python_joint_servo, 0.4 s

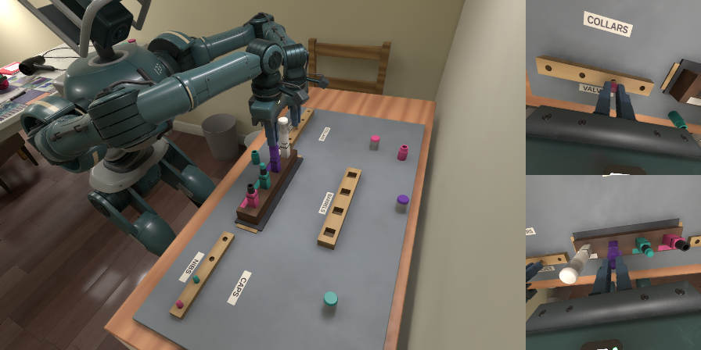R joints 113 5 -99 77 -67 89 64, 459 36 156, 0 0 -100, 10 -100 0, 10. L joints 96 58 -93 110 94 -91 -129, 430 260 64, 0 0 -100, 0 -100 0, 10. Torso joints 292. Base. Camera 752 -512 604, -39 63 -67, 89 43 -11
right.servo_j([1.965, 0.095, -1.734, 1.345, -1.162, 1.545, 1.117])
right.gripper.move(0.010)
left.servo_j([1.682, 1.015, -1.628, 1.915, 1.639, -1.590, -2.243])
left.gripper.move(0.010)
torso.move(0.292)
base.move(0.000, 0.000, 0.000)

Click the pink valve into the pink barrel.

right.servo_j([1.981, 0.089, -1.722, 1.321, -1.143, 1.576, 1.103])
right.gripper.move(0.000)
left.servo_j([1.753, 1.008, -1.636, 1.902, 1.693, -1.628, -2.248])
left.gripper.move(0.000)
torso.move(0.290)
